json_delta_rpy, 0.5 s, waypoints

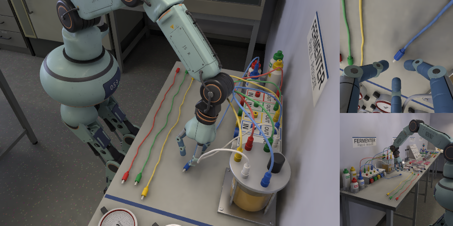R 495 -308 65, -19 -22 -96, 97 -22 -14, 32, tips 0 -24 146, 21 12 147, -21 12 147. Base. Camera 602 -827 756, -23 69 -69, 95 31 -1

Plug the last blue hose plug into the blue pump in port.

{"arm": {"position": {"x": 0.8, "y": 1.5, "z": -32.2}, "rotation": {"roll": 0.0, "pitch": 0.0, "yaw": 1.3}, "thumb": {"thumb_x": 0.0, "thumb_y": -0.5, "thumb_z": 0.3}, "index": {"index_x": 0.3, "index_y": -0.2, "index_z": -0.2}, "middle": {"middle_x": -0.3, "middle_y": -0.1, "middle_z": -0.3}}}
